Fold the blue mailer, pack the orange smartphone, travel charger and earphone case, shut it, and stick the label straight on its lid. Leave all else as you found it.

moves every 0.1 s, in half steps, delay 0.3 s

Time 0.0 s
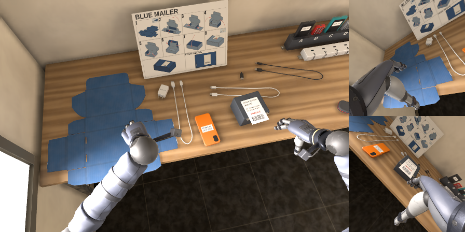C563 R609719336500600500456500590096t515488623i521606624m504606625r487607622l472604602e659709257 L475699327500600500544500410096t515512623i521394624m504394625r487393622l472396602e436681248

hold
R500494500 L500496500
R500484500e500484500 L500484500e500484500
R500468500e500468500 L500466500e500466500
R499454499e501458501 L499454499e500456500
R499452499e500458503 L500452497e501458501
R500454500e499458501 L500454500e501458501
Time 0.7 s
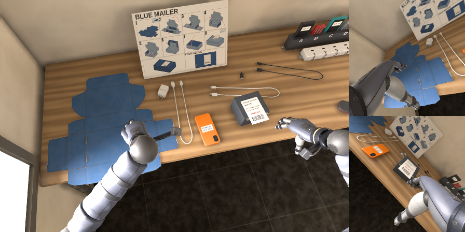C563 R609715336500600500456500590096t515488623i521606624m504606625r487607622l472604602e659705258 L475695327500600500544500410096t515512623i521394624m504394625r487393622l472396602e436677248

R500458500e500456500 L500458500e500456500
R500458500e501456499 L500458500e500458500
R500458500e500458500 L500458500e500458500
R501456499e500458500 L500458500e500458500
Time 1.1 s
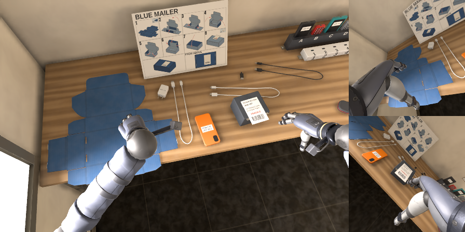C563 R609704336500600500456500590096t515488623i521606624m504606625r487607622l472604602e659696258 L475685327500600500544500410096t515512623i521394624m504394625r487393622l472396602e437667248

R501460499e500460500 L499460499e499460499
R499468499e500464497 L499466499e499464499
R499480499e499474496 L500480500e499474499
Re499488496
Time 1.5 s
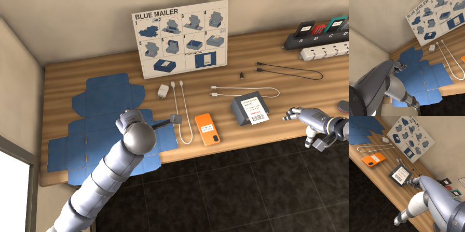C563 R610695336500600500456500590096t515488623i521606624m504606625r487607622l472604602e660686258 L475675327500600500544500410096t515512623i521394624m504394625r487393622l472396602e437658248

L500500500
hold
hold
R500498500
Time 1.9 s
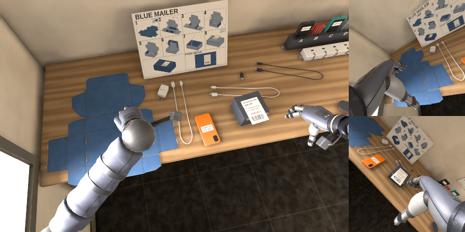C563 R609693336500600500456500590096t515488623i521606624m504606625r487607622l472604602e659683257 L475673327500600500544500410096t515512623i521394624m504394625r487393622l472396602e436655248

B500500497
B500500486
B500500469
R504500499 L504498501 B500500453
B500500441
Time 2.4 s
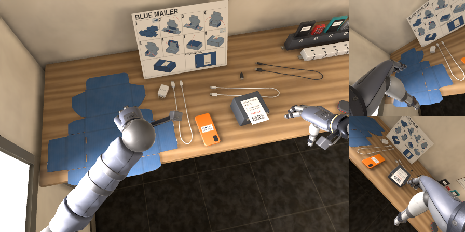C563 R610693336500600500456500590096t515488623i521606624m504606625r487607622l472604602e660683255 L475673328500600500544500410096t515512623i521394624m504394625r487393622l472396602e437655250

R504500499 L506498500 B500500435
B500500434
L499500499 B500500437
B500500444
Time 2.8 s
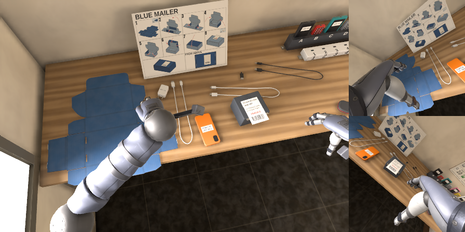C563 R632693324500600500470500595096t515488623i521606624m504606625r487607622l472604602e669683235 L497673337500600500530500404096t515512623i521394624m504394625r487393622l472396602e449655267

B500500456
B500500472
R496498501 L494500500 B501500489
R494498503 B510500499
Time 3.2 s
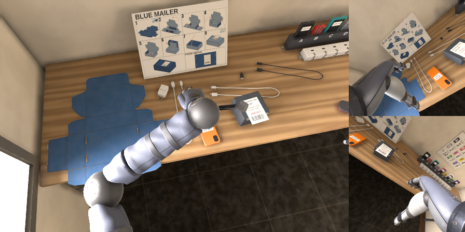C563 R655693306500600500488500599096t515488623i521606624m504606625r487607622l472604602e675683213 L525673343500600500512500401096t515512623i521394624m504394625r487393622l472396602e463655282

B524500502
B538500501
B546500501
B546500500
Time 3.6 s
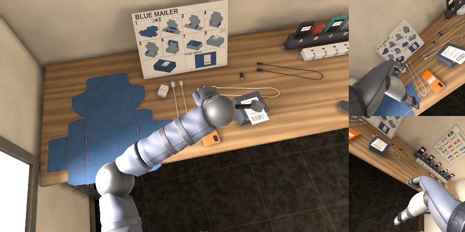C563 R658692304500600501492499600096t515488623i521606624m504606625r487607622l472604602e675683216 L529672345500600501508501400096t515512623i521394624m504394625r487393622l472396602e464655288

B537500500
B521500500
B506500505
B500500517
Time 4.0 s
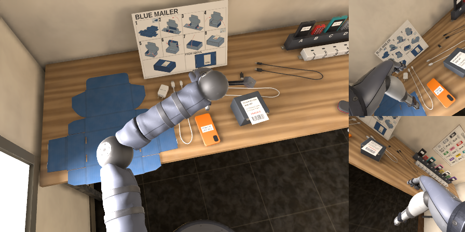C563 R656693326500600499491501600096t515488623i521606624m504606625r487607622l472604602e674683234 L527674367500600499509499400096t515512623i521394624m504394625r487393622l472396602e462655307

B499500535
R494500506 L493502504 B499500550
L490506507 B500500560
B500500562
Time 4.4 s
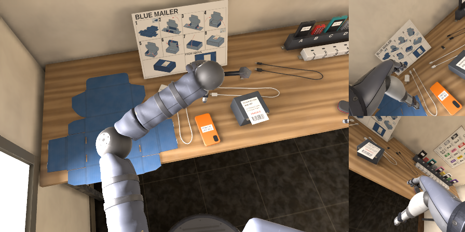C563 R652692331500600500488500599096t515488623i521606624m504606625r487607622l472604602e672683243 L522672367500600500512500401096t515512623i521394624m504394625r487393622l472396602e458655304

B500500558
B500500548
B500500534
B500500516
